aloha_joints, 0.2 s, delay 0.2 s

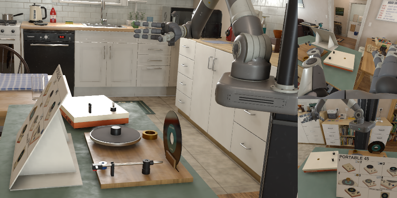R joints 62 39 5 97 27 123 -97, 530 -273 344, 60 80 -7, 80 -60 10, 152, tips 0 -93 176, 30 121 160, 0 90 178, -30 121 160. Torso joints 759. Camera 40 1506 517, 25 -93 -25, -96 -27 6
[1.081, 0.684, 0.082, 1.696, 0.467, 2.155, -1.689, 1.00, 0.000, -0.093, 0.176, 0.030, 0.121, 0.160, 0.000, 0.090, 0.178, -0.030, 0.121, 0.160, 0.759]

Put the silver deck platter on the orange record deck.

[1.057, 0.649, 0.069, 1.745, 0.486, 2.112, -1.683, 0.93, 0.000, -0.082, 0.176, 0.030, 0.124, 0.157, 0.000, 0.080, 0.178, -0.030, 0.124, 0.157, 0.759]
